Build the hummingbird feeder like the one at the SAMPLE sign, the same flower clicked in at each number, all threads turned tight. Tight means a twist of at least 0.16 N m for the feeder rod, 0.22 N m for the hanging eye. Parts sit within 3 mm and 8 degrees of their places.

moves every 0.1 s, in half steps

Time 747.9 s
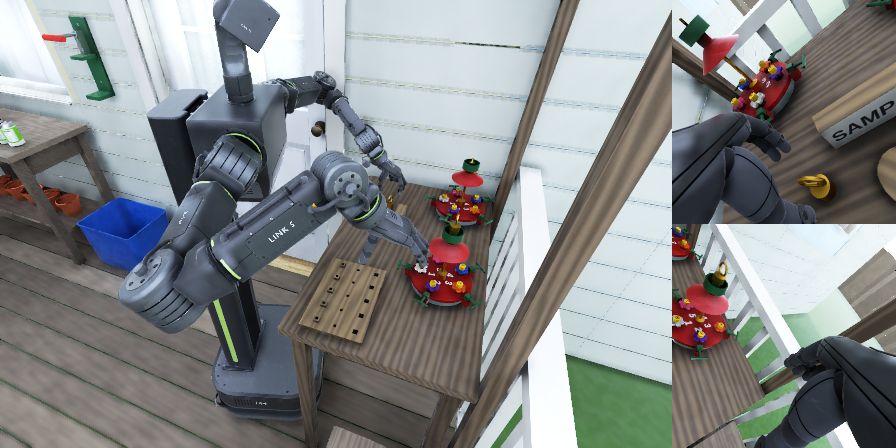C538 R526608363500600500599500512080t513490603i518589604m503590605r489590602l476588586e441596333 L551674520500600500402500520054t513494604i520428605m505428605r491466555l482467550e487602582

hold
hold
L501520496t500496500i500503500m500503500
L502542494i500501500m500501500
L502556494t500492500i499503500m500503500r500500499l501500499
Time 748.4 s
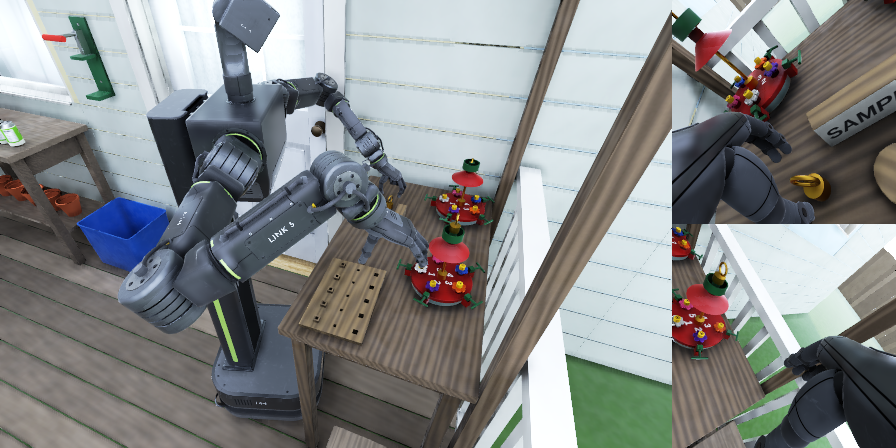C538 R526608363500600500599500512080t513490603i518589604m503590605r489590602l476588586e441596333 L552678519500600500402500520049t513491604i520429605m505429605r491466555l482467550e488604581

L499556498t500499500i499500500m500501500r501500500l501500500
L498554499t500494500i500503500m500503500
L498550499t500501500r500500501
L498534501t500496500i500502500r499500500
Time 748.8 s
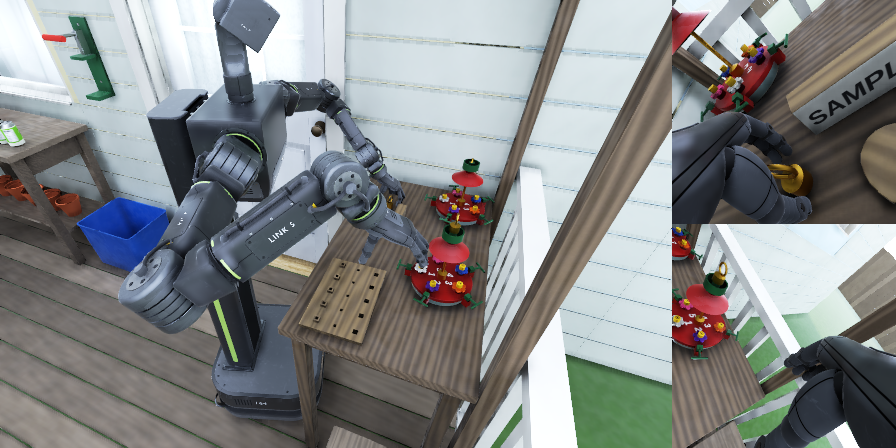C538 R526608363500600500599500512080t513490603i518589604m503590605r489590602l476588586e441596333 L552688519500600500402500520043t513487604i520432605m505432605r492466555l483467550e490608579

Lt500502500
hold
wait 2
Lt500497500i500503500m500502500
Lt500492500i500508500m500508500
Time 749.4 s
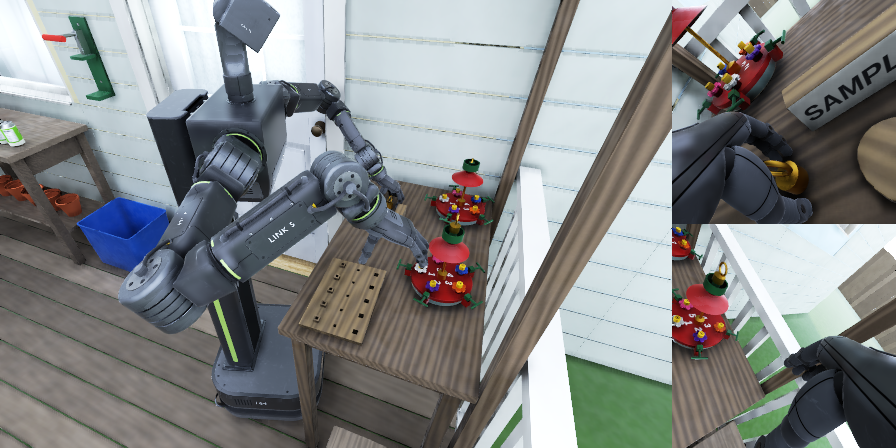C538 R526608363500600500599500512080t513490603i518589604m503590605r489590602l476588586e441596333 L552689519500600500402500520043t513488604i520433605m505433605r491466555l482467550e490609579

Lt500488500i500512500m500512500
L498500499t500489500i500511500m500512500
Lt500497500i500502500m500501500
Lt501492498i500504499m500502499r500500498l500500499
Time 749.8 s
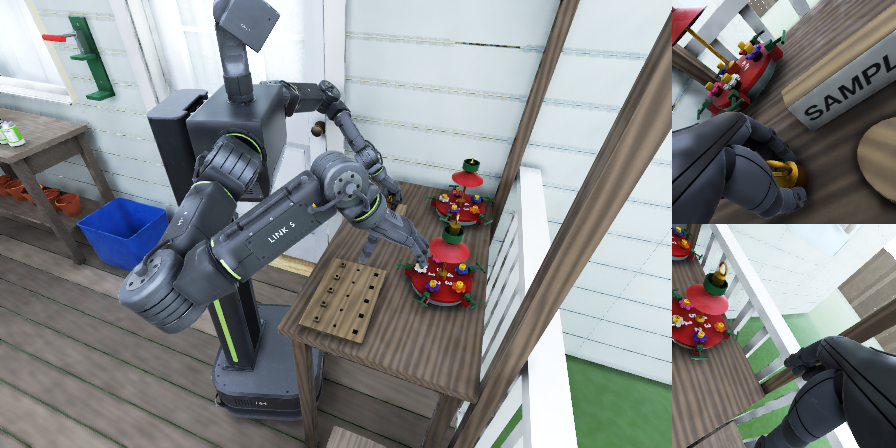C538 R526608363500600500599500512080t513490603i518589604m503590605r489590602l476588586e441596333 L552689519500600500402500520022t513478605i520443606m505443605r491466555l482467550e490610579

Lt501487496i499506498m500505498l500500498
Lt501487496i499507498m500506498r500500497
L500494500t501487497i499509498m500506498l501500498
L505474497500498500500r500500498l501500498
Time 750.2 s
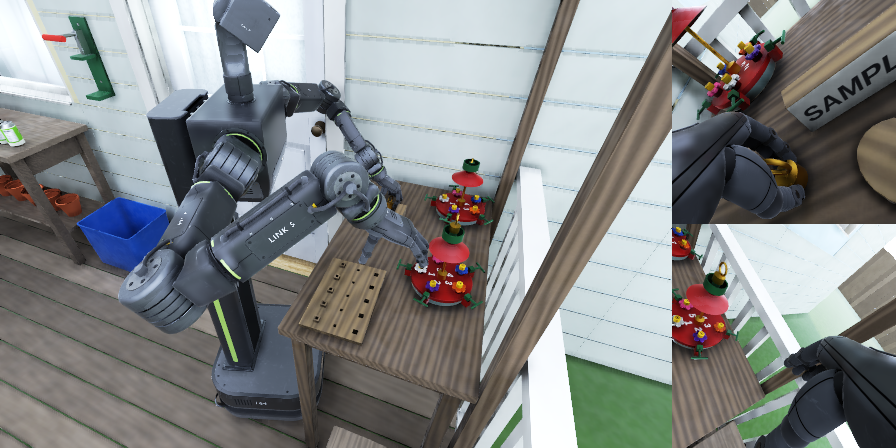C538 R526608363500600500599500512080t513490603i518589604m503590605r489590602l476588586e441596333 L552689519500600500402500520019t512475604i520444605m505445605r491466552l482467547e491610579

L517448492500496500500r500500498
L539426478500492500500t502487496r500500498l500500498e530472488
L561412465500488500500
L577406455500484500500r500500498l500500498
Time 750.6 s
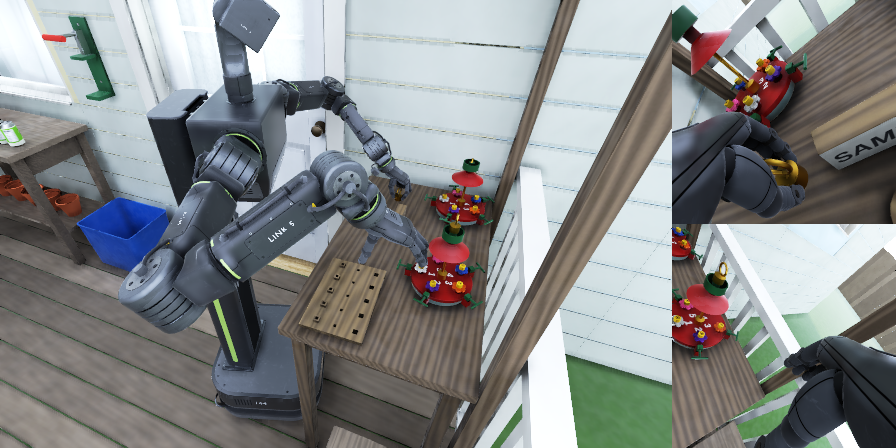C538 R526608363500600500599500512080t513490603i518589604m503590605r489590602l476588586e441596333 L560676514500600500401500514018t512475604i520444606m505445605r492466550l482467545e495605577

L582402450500482500500
L584402451500482500500
L584402453501484498500r500499499l500499499
L582402452501484498500e565462437
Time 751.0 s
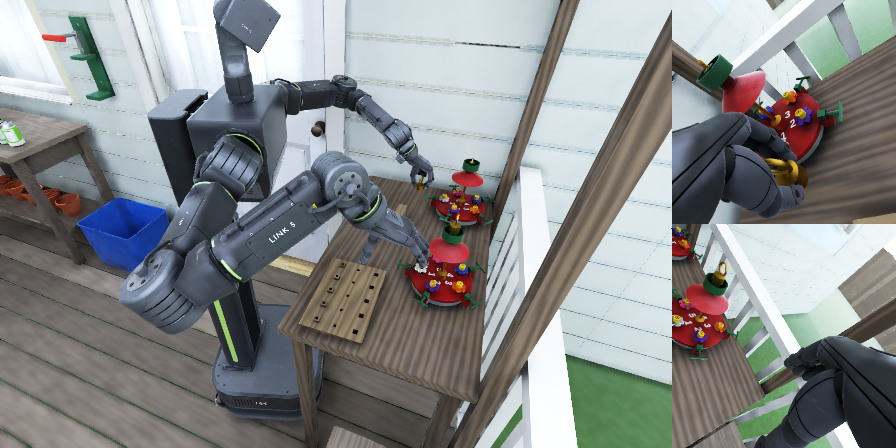C538 R526608363500600500599500512080t513490603i518589604m503590605r489590602l476588586e441596333 L576659505500600500400500503018t513475604i520444606m505445605r492466548l482466544e506601568

L582402452501484498500
L584402453500482500500
L584402453500482500500r500499499l500499499
L582402452501482498500
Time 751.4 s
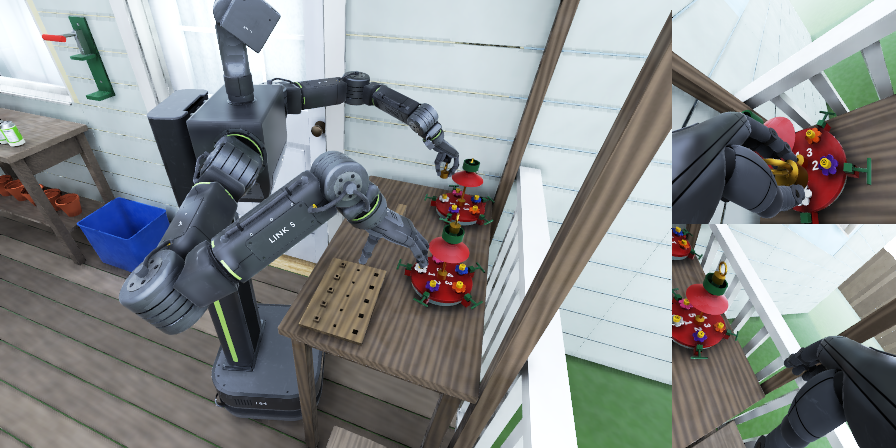C538 R526608363500600500599500512080t513490603i518589604m503590605r489590602l476588586e441596333 L591641496499600500400499492018t513475604i520444606m505445605r492465548l482465543e517594555

L579404453501484498500e546450407
L567418460501486498500e537442413
L554434469501488498500
L531458484
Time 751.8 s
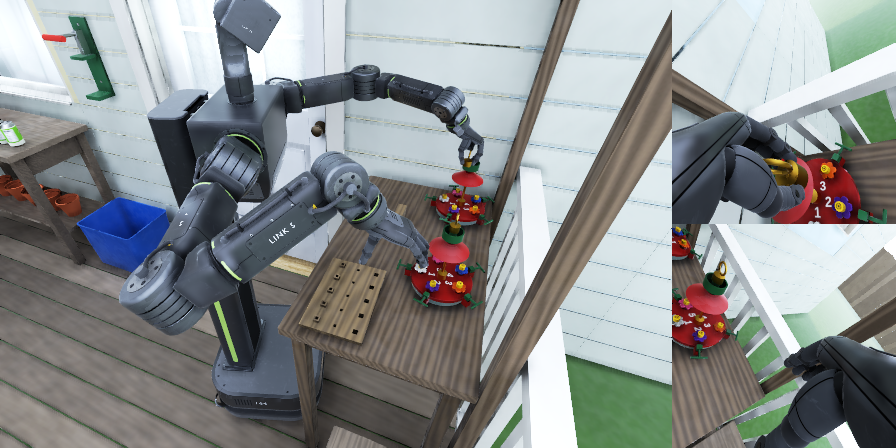C538 R526608362500600500599500512080t513490603i518589604m503590605r489590602l476588586e441596333 L603627489499600500401499484018t513475604i520444606m505445605r492465547l482465542e524585540

L514480495
hold
hold
hold
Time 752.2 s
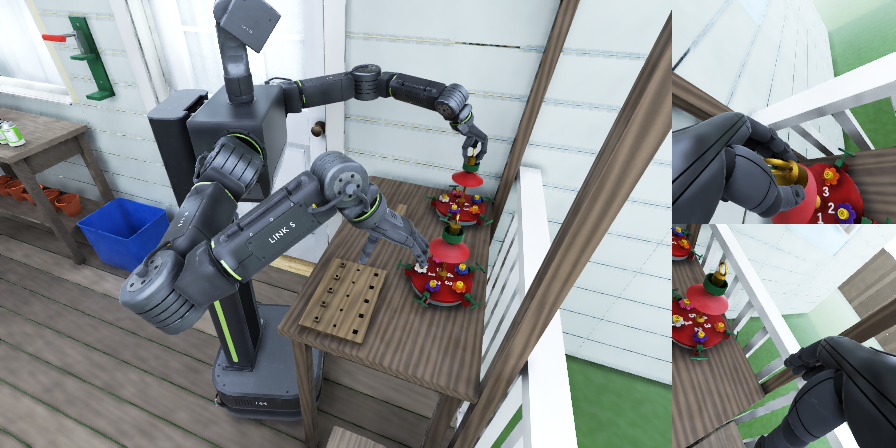C538 R526608363500600500599500512080t513490603i518589604m503590605r489590602l476588586e441596333 L604626489499600500401499483018t513475604i520444606m505445605r492465547l482465542e525584537

B500501500
B503509499
B507523497
B512537496
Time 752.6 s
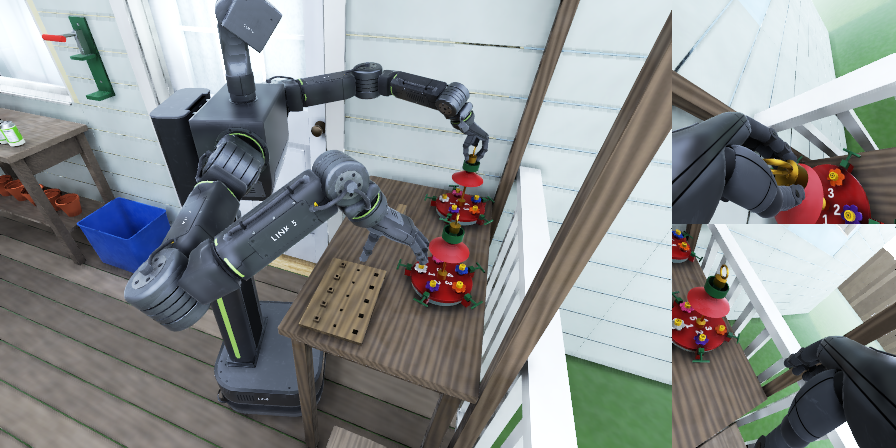C538 R527608367500600501599500511080t513490603i518589604m503590605r489590602l476588586e442596337 L606626492500600501401500484018t513475604i520444606m505445605r492465547l482465542e527584541

B514544496
B513543496
B510533497
B505517498
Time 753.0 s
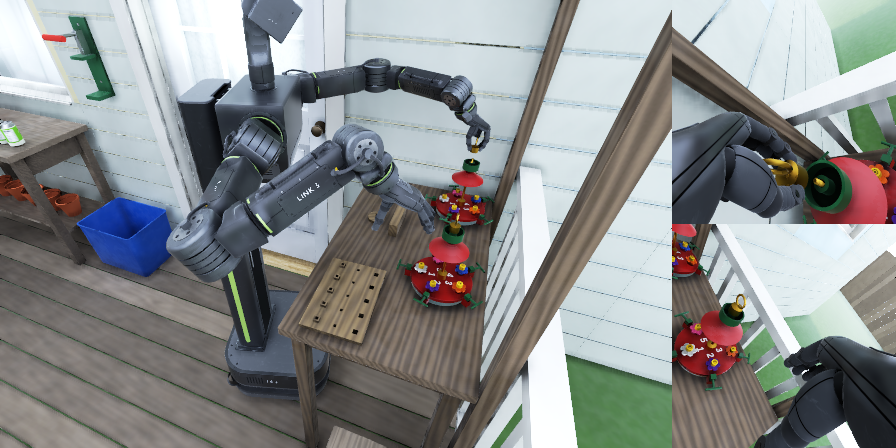C538 R534607386499600499599501510080t513490603i518589604m503590605r489590602l476588586e447596354 L614627511499600499401499485018t512475604i520444606m505445605r492465547l482465542e534584557

hold
hold
hold
hold
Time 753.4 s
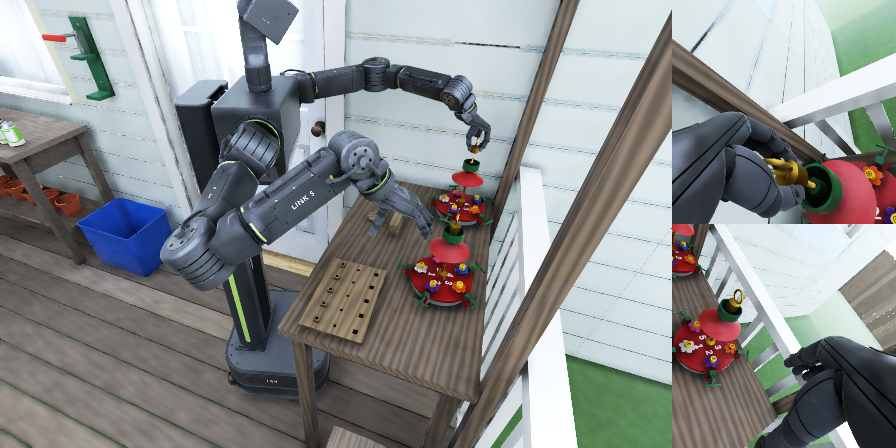C538 R532608382500600500600500510080t513490603i518589604m503590605r489590602l476588586e447596355 L613626507500600500401500485018t513475604i520444606m505445605r492465547l482465542e535584558

hold
hold
hold
hold
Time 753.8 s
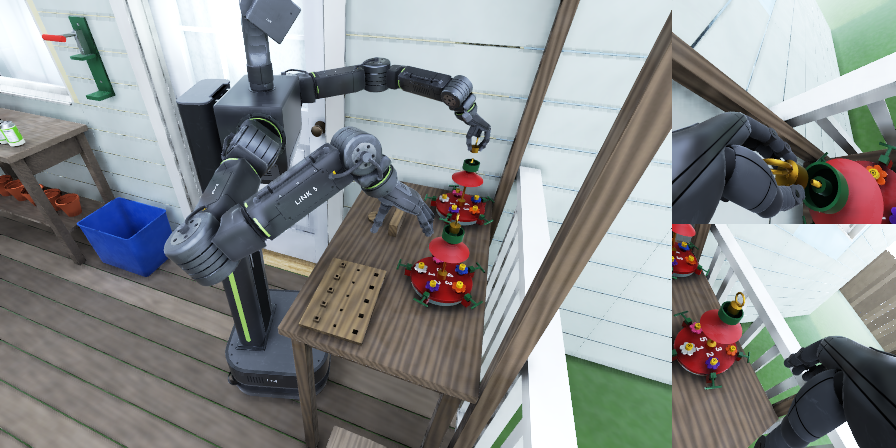C538 R533608384500600500599500510080t513490603i518589604m503590605r489590602l476588586e447596355 L613626508499600500401499485018t513475604i520444606m505445605r492465547l482465542e535584558

hold
hold
hold
L500518502498500500500
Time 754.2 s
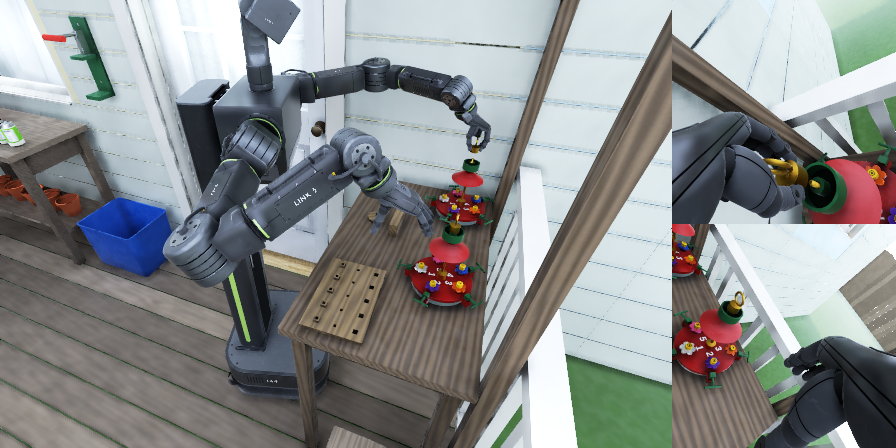C538 R533608383500600500599500510080t513490603i518589604m503590605r489590602l476588586e447596355 L613626508500600500401500485018t513475604i520444606m505445605r492465547l482465542e535584558

L498534500496500499500
L499538498
L498528501
L498516501
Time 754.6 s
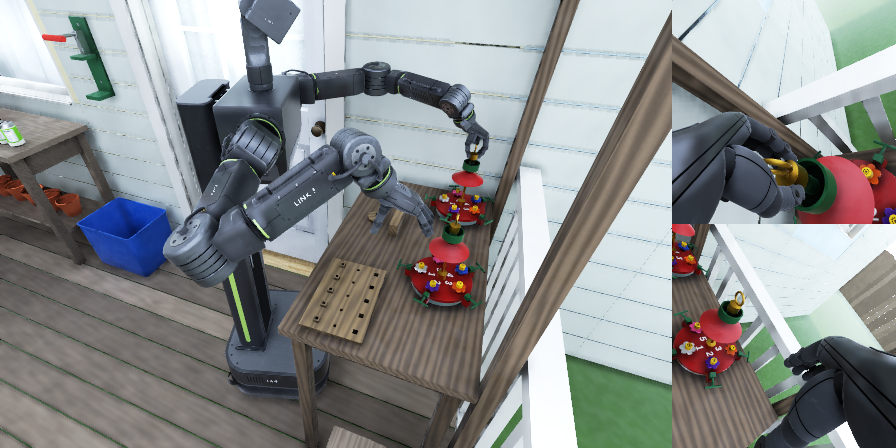C538 R533608383500600500599500510080t513490603i518589604m503590605r489590602l476588586e447596355 L613633508500600499401500485018t513475604i520444606m505445605r492465547l482465542e535587558

L497506503
Lt503487496i498509497r500499499
hold
hold
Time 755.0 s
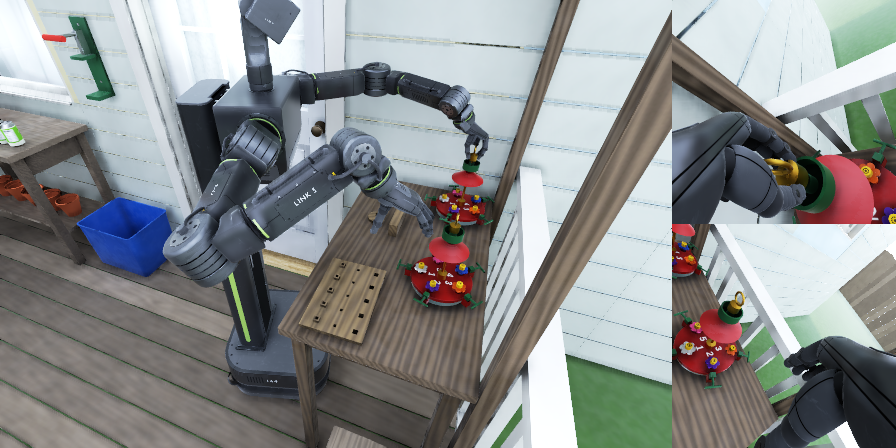C538 R533608383500600500599500510080t513490603i518589604m503590605r489590602l476588586e447596355 L613633508500600498401500485018t513476604i519444605m505445605r492464547l482465542e535588558

L498504501
L498512501
hold
hold
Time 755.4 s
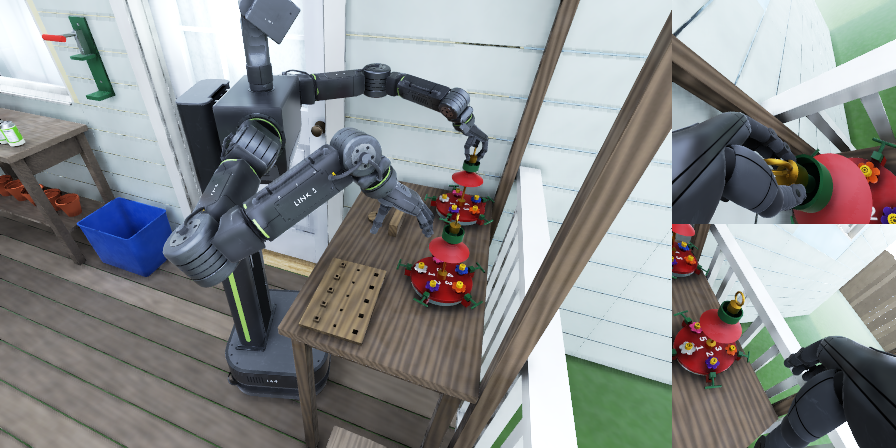C538 R533608383500600500599500510080t513490603i518589604m503590605r489590602l476588586e447596355 L614635508500600498401500485018t514476604i519444605m505445604r492464547l482465542e535588558

hold
L498502501502514500500
L498502501502532499500
L498504501502564500500t500487496m500504499
